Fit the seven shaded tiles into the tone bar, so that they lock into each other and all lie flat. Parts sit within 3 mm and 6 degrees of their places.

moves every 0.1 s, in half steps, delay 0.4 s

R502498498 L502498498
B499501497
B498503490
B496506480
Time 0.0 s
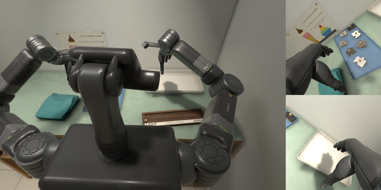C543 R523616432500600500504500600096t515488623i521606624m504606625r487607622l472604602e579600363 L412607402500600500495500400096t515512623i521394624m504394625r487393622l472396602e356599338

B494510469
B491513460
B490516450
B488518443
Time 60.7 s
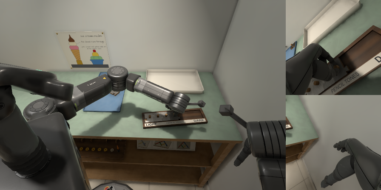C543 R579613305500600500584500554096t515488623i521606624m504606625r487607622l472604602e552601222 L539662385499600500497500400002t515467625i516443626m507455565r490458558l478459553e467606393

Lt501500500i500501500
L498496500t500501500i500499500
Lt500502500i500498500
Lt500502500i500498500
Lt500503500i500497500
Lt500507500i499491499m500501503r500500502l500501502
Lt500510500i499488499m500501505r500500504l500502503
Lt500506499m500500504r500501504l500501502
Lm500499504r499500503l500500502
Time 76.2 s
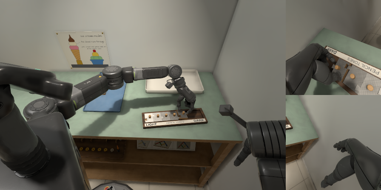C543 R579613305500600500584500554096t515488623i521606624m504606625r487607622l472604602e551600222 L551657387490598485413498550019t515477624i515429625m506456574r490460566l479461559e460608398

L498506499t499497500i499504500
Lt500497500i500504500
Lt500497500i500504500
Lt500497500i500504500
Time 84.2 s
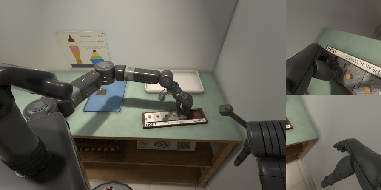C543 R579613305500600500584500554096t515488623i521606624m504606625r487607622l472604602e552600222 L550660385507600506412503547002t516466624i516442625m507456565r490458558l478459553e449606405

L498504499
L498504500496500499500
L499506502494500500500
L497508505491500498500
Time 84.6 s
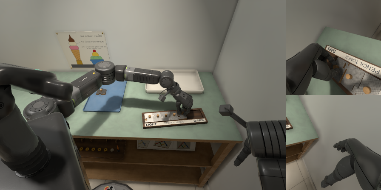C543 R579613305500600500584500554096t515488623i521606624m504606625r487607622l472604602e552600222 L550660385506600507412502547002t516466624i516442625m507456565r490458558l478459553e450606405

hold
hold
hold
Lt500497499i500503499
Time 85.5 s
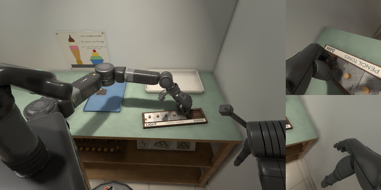C543 R579613305500600500584500554096t515488623i521606624m504606625r487607622l472604602e552600222 L550662385507600502412505547002t516466624i516442626m507456565r490458558l478459553e449608405

L492460502500498500500t499508500i499492500m500500502r500501502l500500502
L479454507500492500500t499509500i499490500m500499504r500502503l500500503
L451458518500482500500m500500504r500501503l501502505
L419470533500472502500m500499504l501502503e418466535
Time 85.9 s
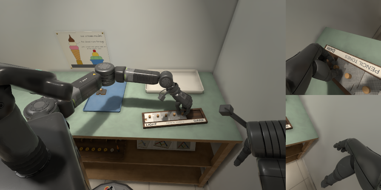C543 R579613305500600500584500554096t515488623i521606624m504606625r487607622l472604602e552600222 L550661385507600502412505547005t516468625i516440626m507456565r490458558l478459553e449608405

L386478547499460502500t500501500m500500502r500500502l501501503e387466541
L366480556499452502500m500500502r500500502e365472536
L354486561499448502500m500500502r500500502e352484525
L354484561499448502500r500500502l500500501e350490511
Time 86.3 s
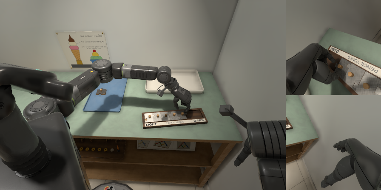C543 R579613305500600500584500554096t515488623i521606624m504606625r487607622l472604602e552600222 L546654386507600503409505542019t515477625i515430626m507456569r490459561l478460556e445604407

L353488562497448503500m500500502r500500502e353496498
L353492562497448503500e354500485
L354494561497448503500
L353496562499446502500
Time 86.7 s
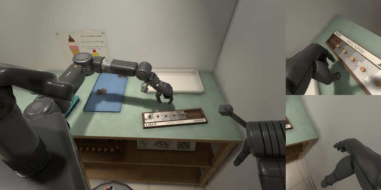C543 R579613305500600500584500554096t515488623i521606624m504606625r487607622l472604602e552601222 L522650397505600504401504513020t515478625i515429626m507456572r490459564l479461559e419598414

L353500562499446502500
L355502563499448502500
L355506563497448503500
L354508561497448503500e395510427
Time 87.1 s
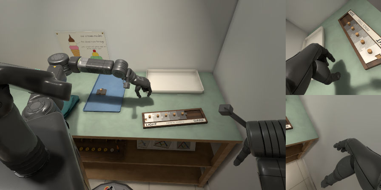C543 R579613305500600500584500554096t515488623i521606624m504606625r487607622l472604602e551600222 L493648409503600503402503478020t515478625i515429626m507456574r490459565l478461560e390598412

L354512559498448500500e402514420
L360516558498450500500e421514423
L371520553498454500500e435506430
L386522547499458502500e453500444
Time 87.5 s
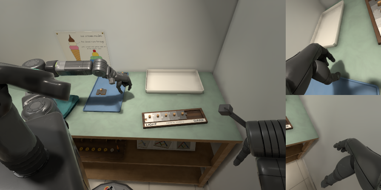C543 R579613305500600500584500554096t515488623i521606624m504606625r487607622l472604602e551600222 L465649421501600502416502445020t515478625i515429626m507456574r490459565l478461560e365599401

L412520536498468500500e467500457
L438518526500478500500e483502473
L465512515500486500500
L485504508
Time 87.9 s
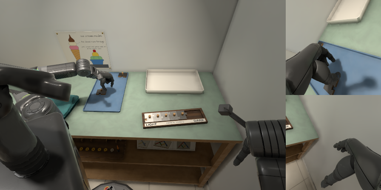C543 R579613305500600500584500554096t515488623i521606624m504606625r487607622l472604602e552601222 L437653433500600501439501420020t515478625i515429626m507456574r490459565l478461560e348602386

hold
L500498500500500502500
hold
hold
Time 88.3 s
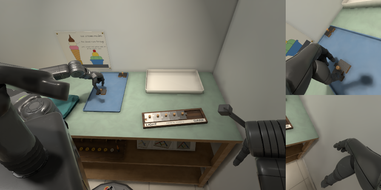C543 R579613305500600500584500554096t515488623i521606624m504606625r487607622l472604602e551600222 L424656439501600500454500411020t515478625i515429626m507456574r490459565l478461560e343602379

hold
L501498498
hold
L503498497
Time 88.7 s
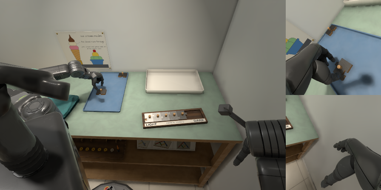C543 R579613305500600500584500554096t515488623i521606624m504606625r487607622l472604602e551600222 L423657439500600500455500411020t515478625i515429626m507456574r490459565l478461560e343602379

L503498497
L503498497
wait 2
L500508500t500494500i500506500
L500518502
L500526502t500494500i500506500
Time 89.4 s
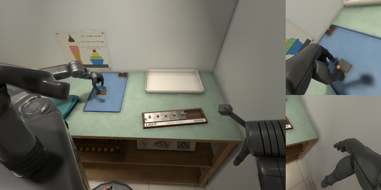C543 R579613305500600500584500554096t515488623i521606624m504606625r487607622l472604602e551600222 L423657439500600500455500411020t515478625i515429626m507456574r490459565l478461560e343602379

L502526501t500495500i500506500
L500520500t500495500i500506500
L501512498t500495500i501507500
Lt500495500i501507500
L501500498t500495500i501507500
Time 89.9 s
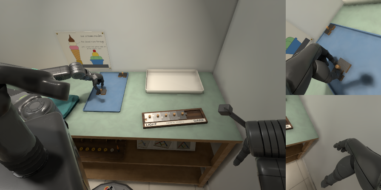C543 R579613305500600500584500554096t515488623i521606624m504606625r487607622l472604602e551600222 L423660439500600500455500411012t515472625i515435626m507456574r490459565l478461560e344601379

Lt500496499i500505498
Lt501493497i501508496m500501498r500500498l501500498
Lm500500497r500500497
Lt501490497i502510497m500500497l501500497
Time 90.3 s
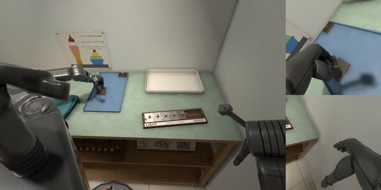C543 R579613305500600500584500554096t515488623i521606624m504606625r487607622l472604602e551600222 L423663439500600500455500411003t515467625i516442626m507456574r490459565l478461560e344601380

Lm500500497r500500497
Lt501491498m500500497r500500497l500500498
L501492498m500500497l500500498
L501486498i501509498m500500497r500499498l500499498
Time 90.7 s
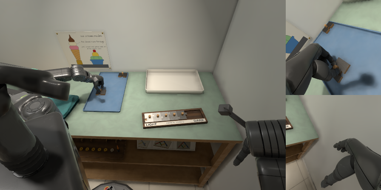C543 R579613305500600500584500554096t515488623i521606624m504606625r487607622l472604602e551600222 L423663439500600500455500411002t515466624i516443625m507456572r490459564l479461558e344601380

L500480498t501493498i501507498
L500478498t501493499m499500500r500499500
L500482500m500500501
hold
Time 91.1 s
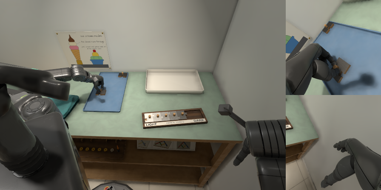C543 R579613305500600500584500554096t515488623i521606624m504606625r487607622l472604602e551600222 L423663439500600500455500411002t515466625i516443626m507456568r490459560l479461555e344601380

hold
hold
L501498498
L501496498
